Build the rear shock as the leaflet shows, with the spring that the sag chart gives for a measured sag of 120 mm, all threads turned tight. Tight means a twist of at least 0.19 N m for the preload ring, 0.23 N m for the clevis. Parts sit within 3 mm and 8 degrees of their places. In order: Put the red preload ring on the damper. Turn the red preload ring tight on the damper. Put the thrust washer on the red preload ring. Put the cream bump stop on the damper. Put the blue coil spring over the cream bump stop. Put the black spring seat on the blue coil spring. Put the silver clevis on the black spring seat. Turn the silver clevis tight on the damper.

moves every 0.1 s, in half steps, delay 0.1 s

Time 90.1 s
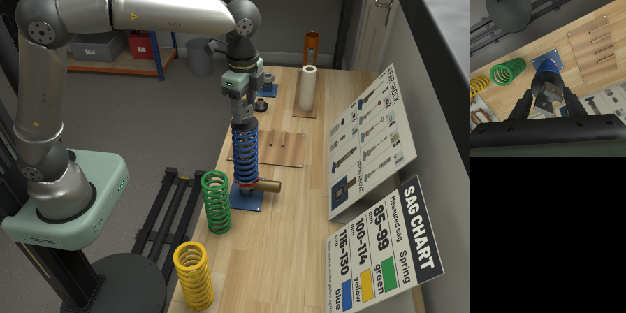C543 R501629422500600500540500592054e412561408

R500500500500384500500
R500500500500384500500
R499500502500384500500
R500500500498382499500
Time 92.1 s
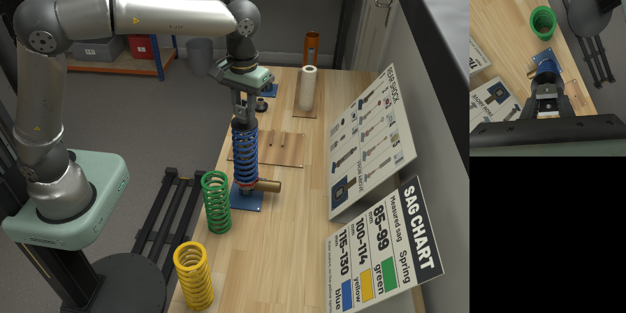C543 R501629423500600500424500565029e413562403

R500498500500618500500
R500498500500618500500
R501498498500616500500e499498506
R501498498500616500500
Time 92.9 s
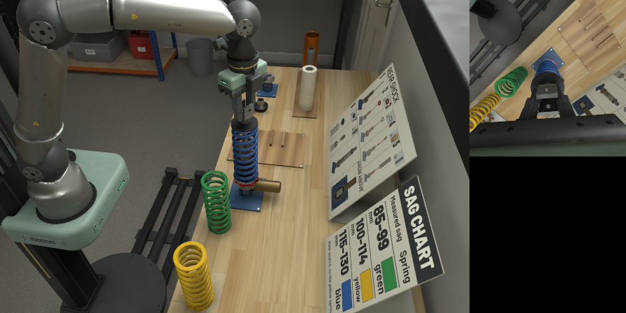C543 R501629423500600500580500560029e412561409

R501498498500616500500
R501498498500618500500
R501498498500618500500
R501498498500616500500
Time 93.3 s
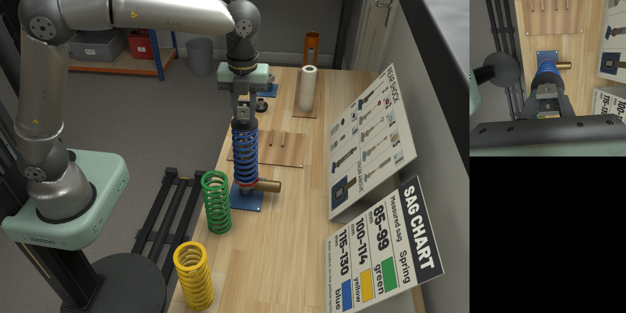C543 R501629423500600500597500474029e412561412

R501498498500614500500
R501498498500604500500
R501498498500588500525
R501498498500552500500
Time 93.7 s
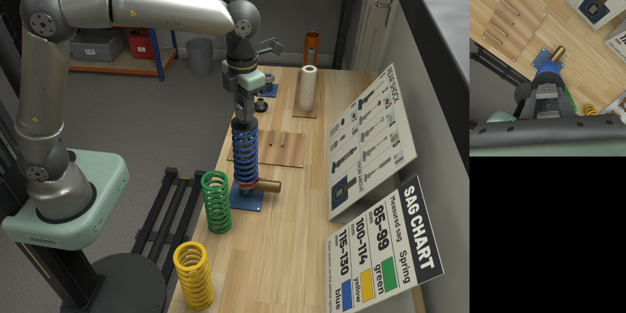C543 R501629423500600500547500412029e412561414

R500498500500518500500
hold
hold
hold
R500500500500462500500
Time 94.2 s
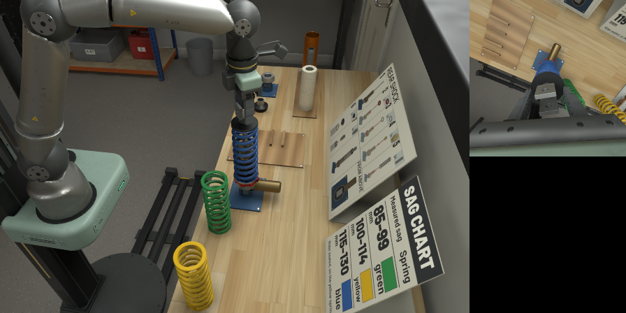C543 R501629423500600500533500406054e411561415

R500500500500422500500
R501500498500400500500
R500500500500390500500
R500500500500384500500
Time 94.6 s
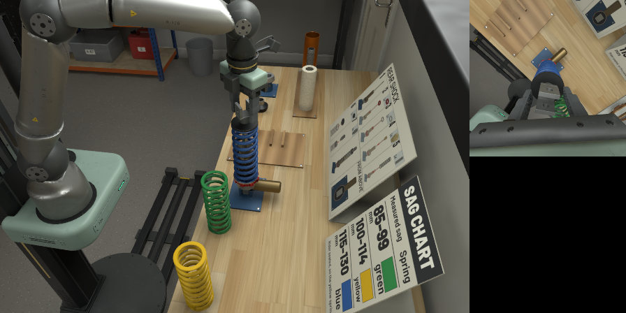C543 R501629423500600500574500432054e412561414

R500500500500382500500
R500500500500384500500e502500480
R500500500500384500500
R501500498500384500500
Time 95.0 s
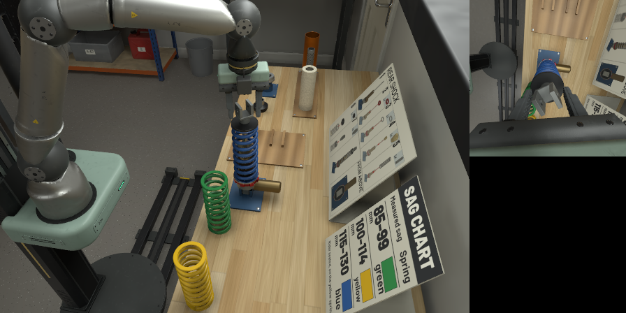C543 R501629423500600500599500515054e412561411

R499502502500382500500
R500502500500382500500
R500500500500384500500
R500500500500384500500
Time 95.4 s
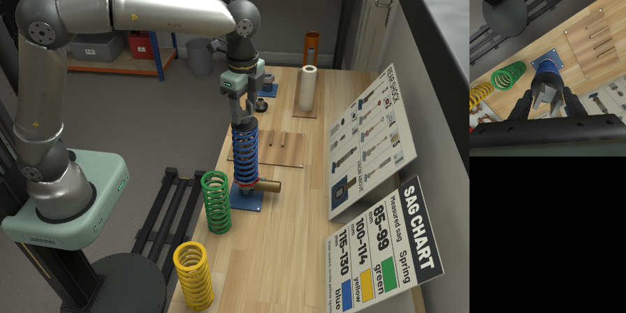C543 R501629423500600500550500587054e413561408

R500500500500382500500
R500500500500382500500
R500500500500384500500
R500500500498384499500
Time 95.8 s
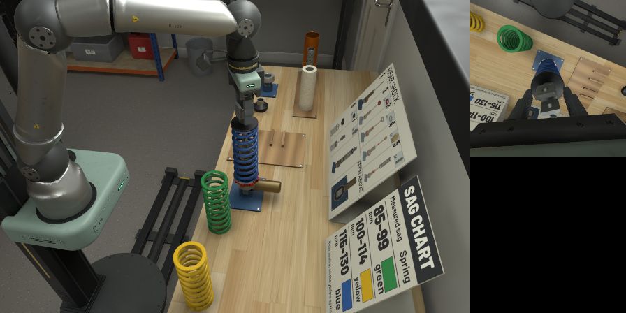C543 R501629423500600500463500593054e413561405

R500500500498384499500
R500500500500384500500
R500500500500384500500
R500500500500396500500e505506477
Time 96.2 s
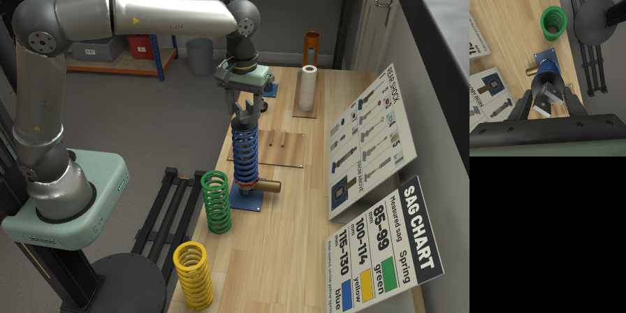C543 R501629423500600500404500530054e414562402

R500500500500412500466
R501500498500448500500
R499500502
hold
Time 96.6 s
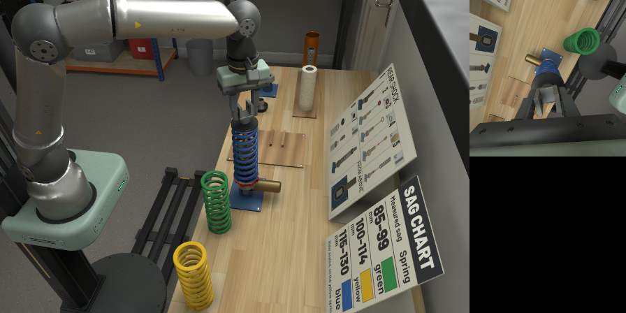C543 R501629422500600500405500467036e414563398

R499500502500508500500
R499500502500538500500
R499500502500572500500
R500500500500598500500
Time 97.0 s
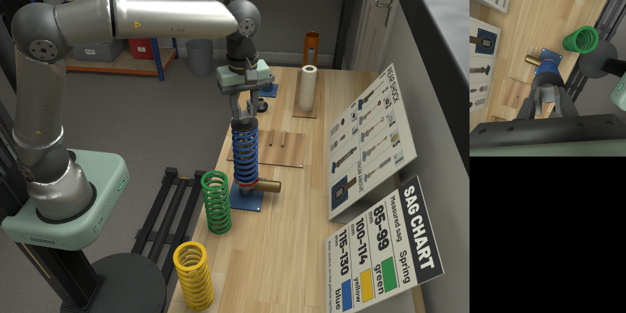C543 R501629422500600500402500479036e414562399

R502500501500612500500
R502500501500616500500
R502500501500616500500
R502500501500616500500
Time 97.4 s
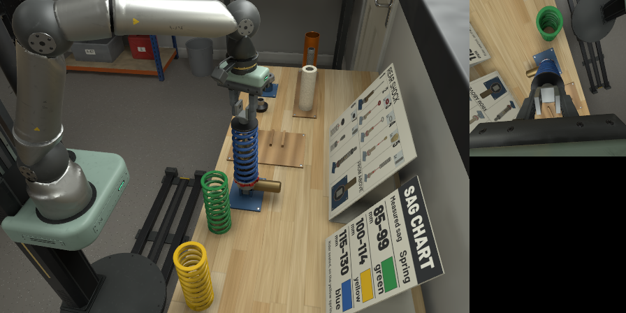C543 R501629422500600500417500556036e413562403

R502500501500616500500
R503500499500618500500
R503500499500618500500
R503500499500618500500
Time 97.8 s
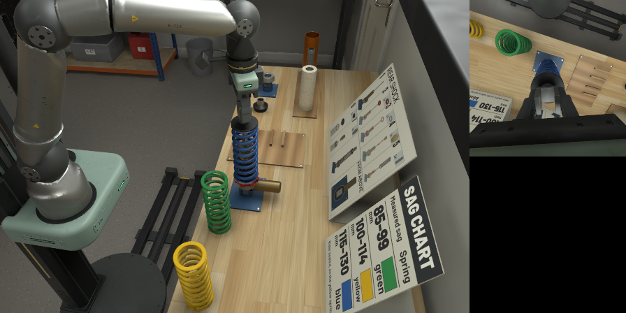C543 R501629423500600500492500600036e413561406

R503500499500616500500
R503500499500616500500
R503500499501618498500
R502500497501618498500
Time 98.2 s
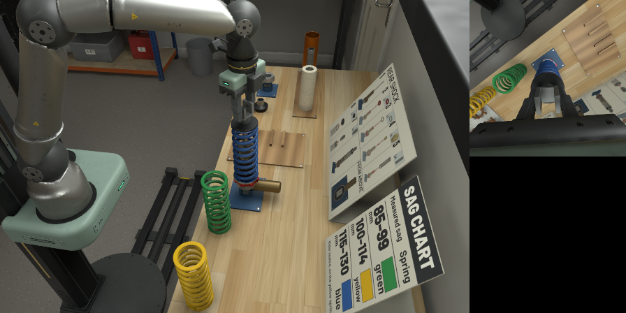C543 R501629423499600500573501569036e412561409

R502500497500618500500
R502500497500616500500
R502500497501616498500
R499500497501618498500
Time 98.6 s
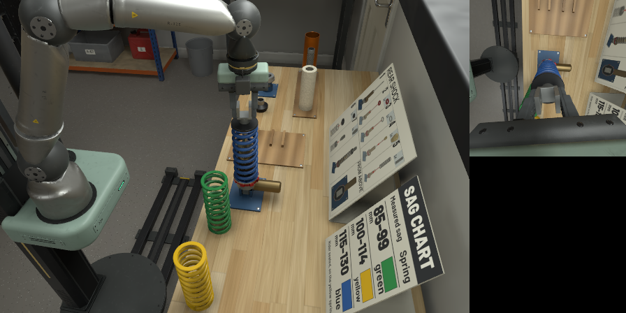C543 R501629423500600500599500486036e412561412

R499500497500616500500
R499498497500606500500
R499498497500588500518e497500501
R499498497500552500500
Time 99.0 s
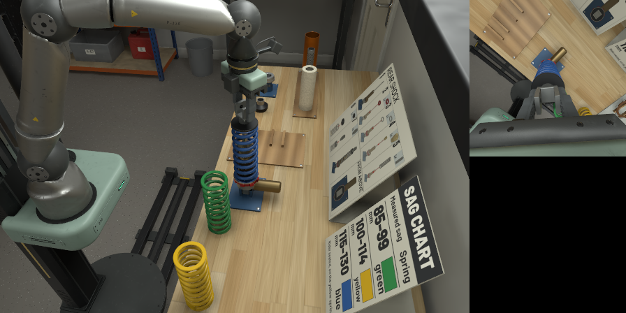C543 R501629423500600500554500416036e412561415

hold
hold
hold
hold
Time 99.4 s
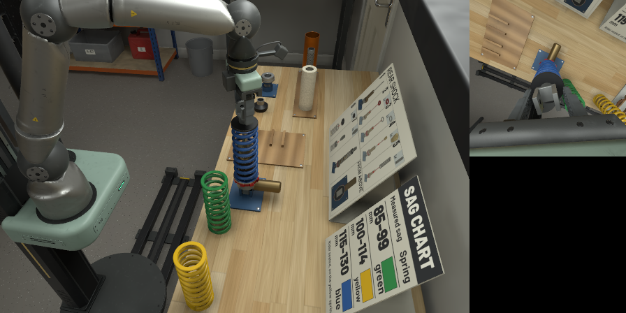C543 R501629422500600500533500406054e412561415

R500502500500462500500
R500500500500424500500
R500500500500400500500
R500500500500388500500
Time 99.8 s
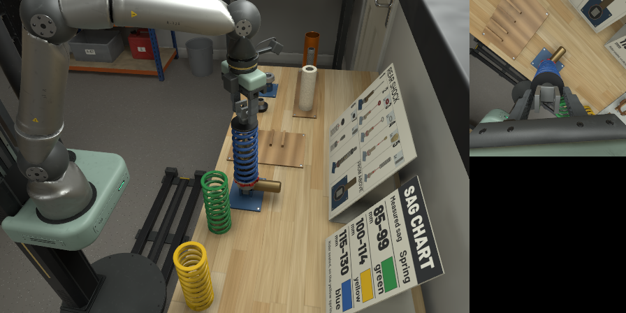C543 R501629422500600500566500425054e412561414

R500500500500384500500
R500500500500384500500
R500500500500384500500
R500500500500384500500
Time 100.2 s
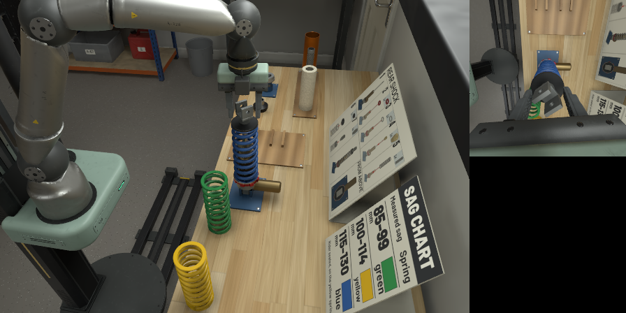C543 R501629423500600500600500504054e412561411

R500500500500384500500
R500500500500382500500
R500500500500382500500
R500502500500384500500
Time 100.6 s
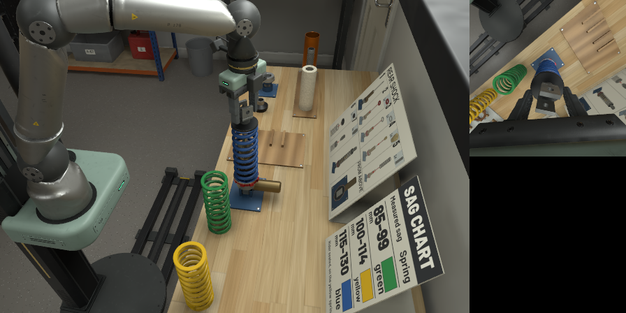C543 R501629423500600500559500581054e412561409

R500502500500384500500
R500500500500384500500
R500500500500382500500
R500500500500382500500e503502479
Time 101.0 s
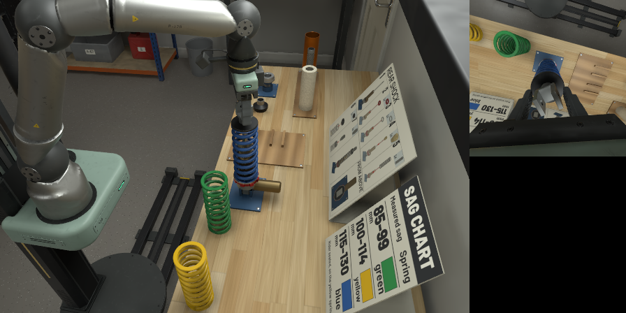C543 R501629423500600500474500597054e413561406

R500500500498384499500
R500500500498384499500
R499500502500382500500
R500500500500386500500
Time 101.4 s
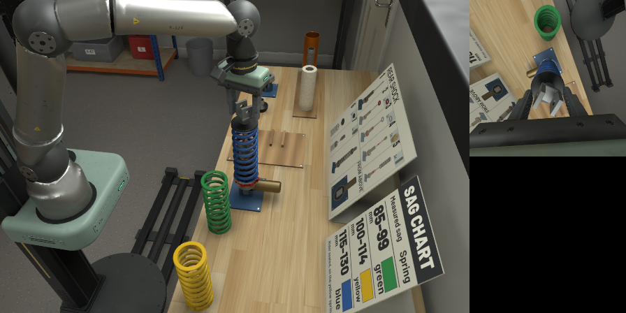C543 R501629423500600500408500540054e413562402

R501500498500396500500
R500500500500412500466
R500500500500448500500
hold
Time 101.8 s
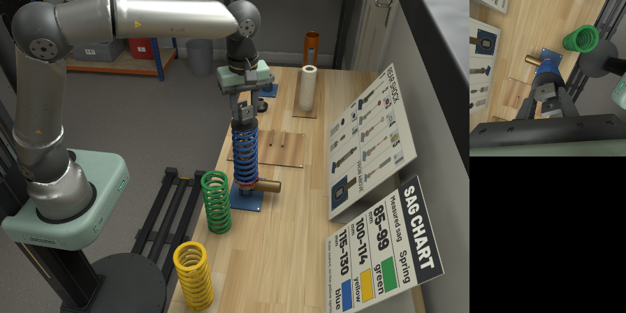C543 R501629423500600500405500469030e414562399

hold
R501500498500506500500
R501500498500538500500
R501500498500574500500
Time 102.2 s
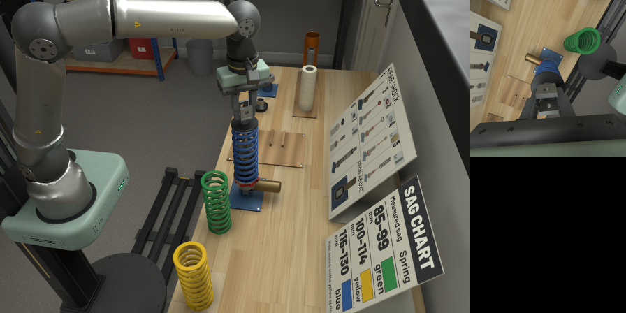C543 R501629423500600500404500472029e414562399

R501500498500598500500
R501500498500612500500
R501500498500618500500
R501500498500618500500
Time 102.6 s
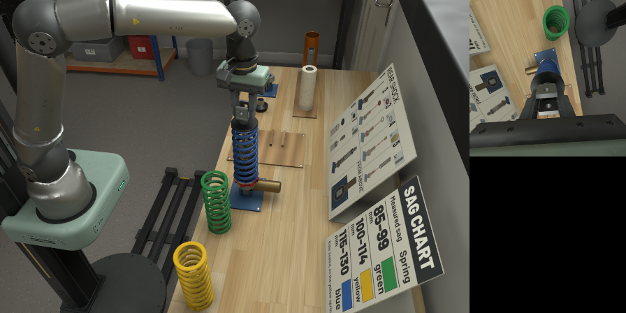C543 R501629423500600500411500546029e413562402

R501500498500616500500
R501500498500616500500
R501500498500618500500
R500500500502618501500
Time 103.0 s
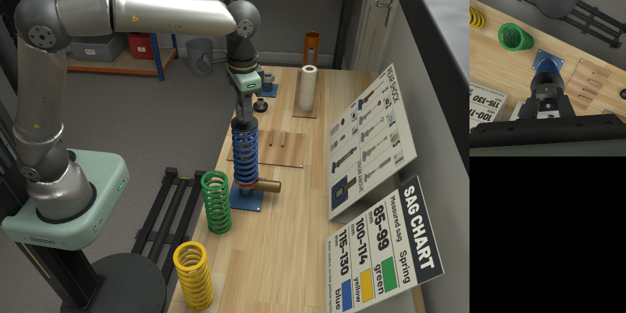C543 R501629423500600500481500598029e413561406

R500500500502618501500
R500500500500616500500
R500500500500616500500
R500500500500618500500
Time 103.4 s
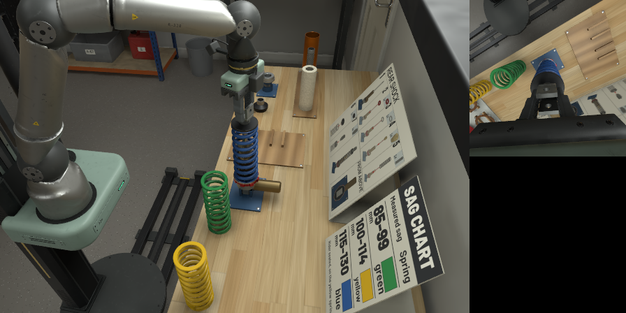C543 R501629423500600500565500576029e412561409

R500500500500618500500e498500503
R500500500500616500500
R500500500501616498500
R500500500501618498500
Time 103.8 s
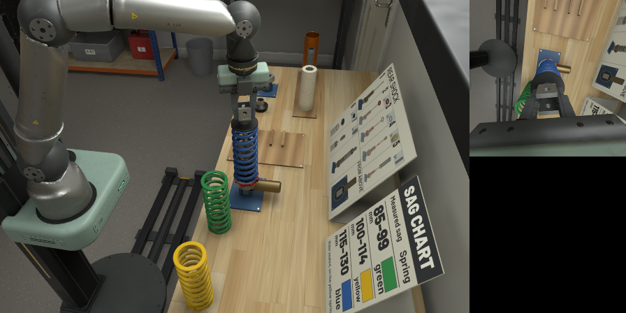C543 R501629423500600500600500497029e412561411

R500498500500618500500
R500498500500614500500
R501498498500604500500
R501498498501588498525
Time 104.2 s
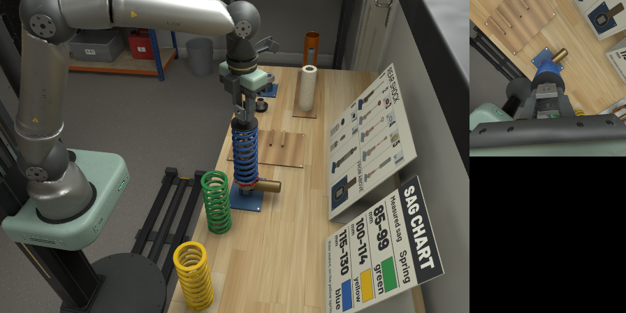C543 R501630423500600500561500421029e412561414

R503498499501552498500
hold
R500502500499502502500
hold
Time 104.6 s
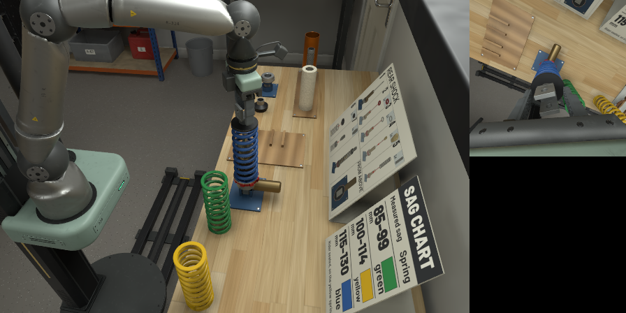C543 R501629423500600500533500406054e411561415

hold
hold
R500500500500462500500
R500500500500424500500
R500500500500400500500
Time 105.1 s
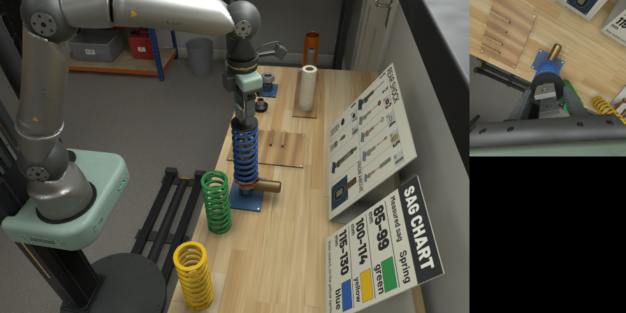C543 R501629423500600500544500410054e412561415

R500500500500388500500
R500500500500384500500
R500500500500384500500
R499500502500384500500
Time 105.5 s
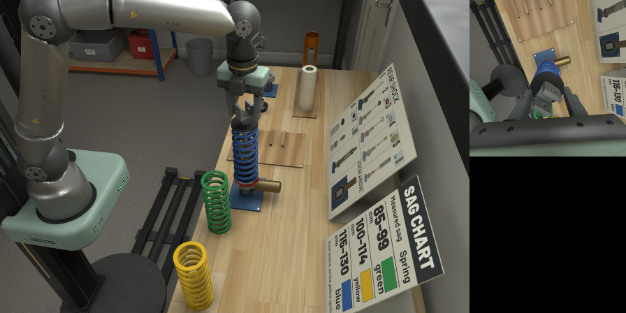C543 R501629422500600500596500471054e412561412

R499500502500384500500
R500500500500382500500
R500500500500382500500
R500500500500384500500
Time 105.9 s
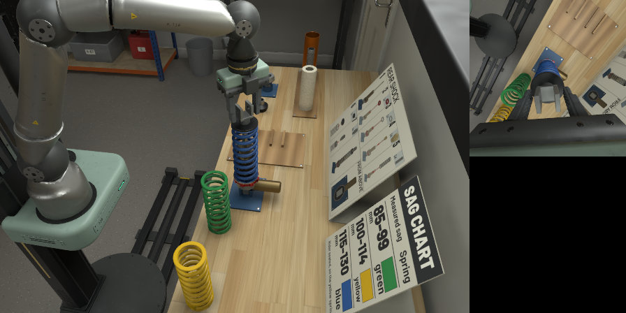C543 R501629423500600500583500556054e412561410

R500500500500384500500
R500502500500382500500
R500500500500382500500e505504480
R500500500498384499500
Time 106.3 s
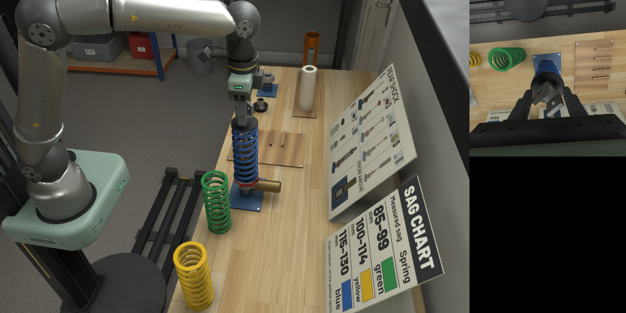C543 R501629423500600500507500600054e412561407

R501500498498384499500
R499500502500384500500
R500500500500384500500
R500500500498382499500
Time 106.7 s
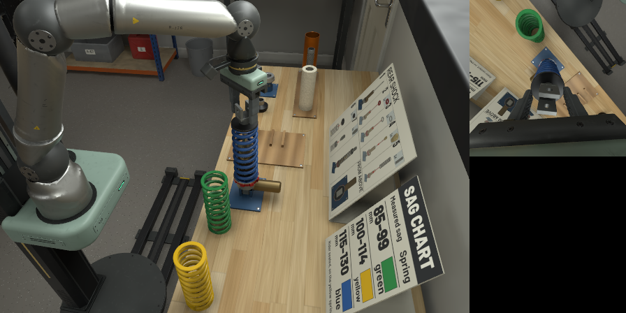C543 R501629423500600500427500568054e413562403

R500500500498384499500
R500500500500396500500
R500500500500414500466
R500500500500450500500
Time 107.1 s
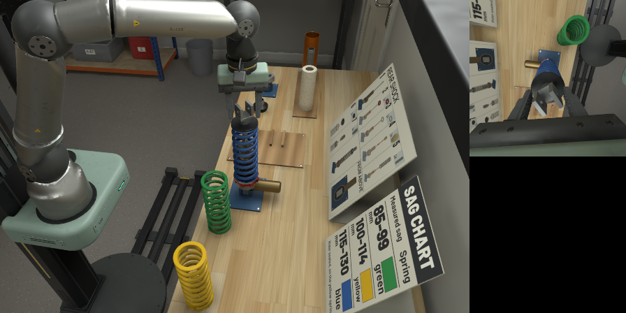C543 R501629423500600500401500489054e414562400

R500500500500482500500
hold
R501500498500508500500
R501500498500538500500
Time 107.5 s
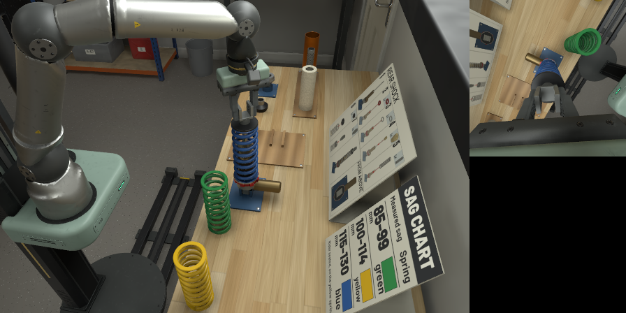C543 R501629423500600500406500466036e414563399

R501500498500572500500
R501500498500598500500
R501500498500614500500
R501500498500618500500
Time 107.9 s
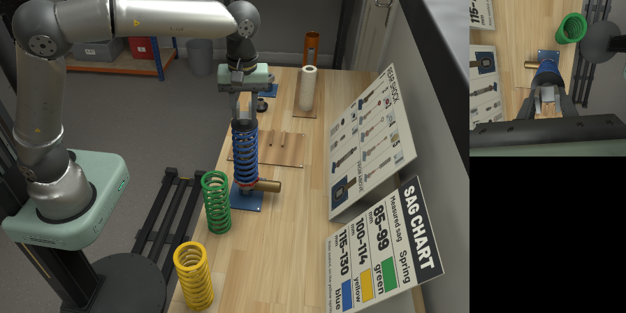C543 R501629423500600500401500514036e414562401

R501500498500618500500
R501500498500618500500
R500500500500616500500
R500500500500616500500
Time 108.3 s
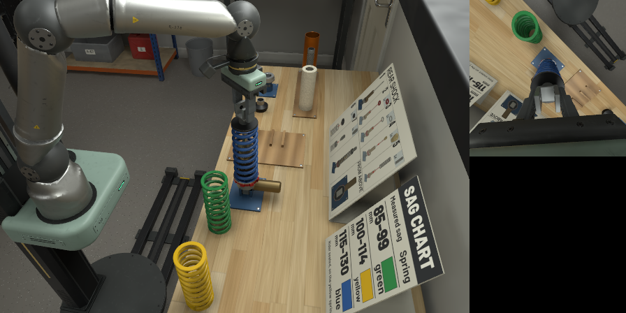C543 R501629423500600500450500587036e413561405

R500500500500618500500
R501500498502618501500
R501500498502616501500e500498504
R500500500500616500500
